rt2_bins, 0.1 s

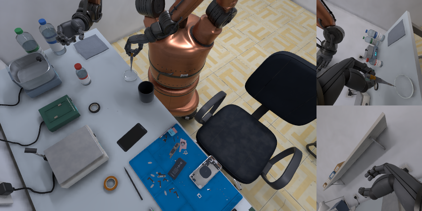R 464 -349 384, 79 60 15, 59 -80 12, 29, tips 13 18 105, 20 60 105, 5 60 105, -9 34 55. L 291 -219 163, 31 -27 -91, -3 96 -29, 5, tips 7 -30 102, 18 -47 105, 5 -49 106, -8 -26 62. Camera 874 -42 793, -47 -3 -88, -13 99 3

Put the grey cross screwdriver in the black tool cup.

0 128 128 128 128 128 128 161 128 128 128 128 128 128 128 128 128 128 128 128 132 132 138 126 130 133 255 128 128 128 128 128 128 128 128 128 128 128 128
